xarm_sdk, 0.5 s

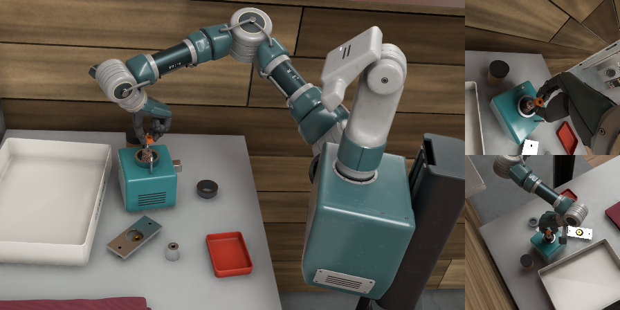R 512 -260 188, -1 1 -100, -53 -85 0, 15, tips 15 28 124, 24 59 126, 6 57 125, -10 40 60, -21 39 54. Base. Camera 183 781 953, 9 -80 -59, -98 -19 11
arm.set_servo_cartesian([511.9, -259.8, 187.9, 180.0, 0.8, -32.1])
arm.set_gripper_position(129)
arm.move_thumb(15.4, 28.0, 124.4)
arm.move_index(23.6, 58.7, 125.6)
arm.move_middle(6.3, 56.6, 125.1)
arm.move_ring(-9.8, 39.9, 60.1)
arm.move_little(-21.1, 39.5, 54.3)
base.move(0.0, 0.0, 0.0)

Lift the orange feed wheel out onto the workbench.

arm.set_servo_cartesian([448.4, -232.3, 190.7, 180.0, 0.7, -31.9])
arm.set_gripper_position(0)
arm.move_thumb(15.3, 41.0, 120.4)
arm.move_index(22.2, 51.6, 123.3)
arm.move_middle(5.9, 50.4, 122.0)
arm.move_ring(-9.8, 41.1, 56.7)
arm.move_little(-21.3, 40.9, 51.6)
